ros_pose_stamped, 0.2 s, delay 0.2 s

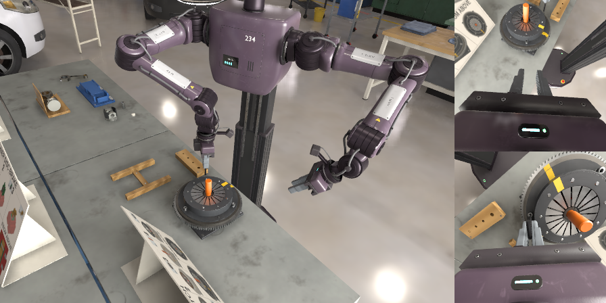R 307 -32 154, 0 0 -100, 78 62 0, 6. L 359 326 252, 0 -67 -74, -100 0 0, 24. Base. Camera 1138 446 951, -72 -34 -61, -46 89 5
right_pose: {position: {x: 0.3065, y: -0.0320, z: 0.1537}, orientation: {x: 0.436, y: 0.900, z: 0.000, w: 0.002}}
right_gripper: {position: 0.0056}
left_pose: {position: {x: 0.3592, y: 0.3264, z: 0.2519}, orientation: {x: 0.658, y: -0.661, z: 0.254, w: 0.256}}
left_gripper: {position: 0.0238}
base: {forward: 0.0000, left: 0.0000, turn_left: 0.000}

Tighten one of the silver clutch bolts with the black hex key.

right_pose: {position: {x: 0.3071, y: -0.0315, z: 0.1402}, orientation: {x: 0.446, y: 0.895, z: -0.001, w: 0.002}}
right_gripper: {position: 0.0003}
left_pose: {position: {x: 0.3593, y: 0.3267, z: 0.2517}, orientation: {x: 0.658, y: -0.661, z: 0.255, w: 0.256}}
base: {forward: 0.0000, left: 0.0002, turn_left: 0.000}
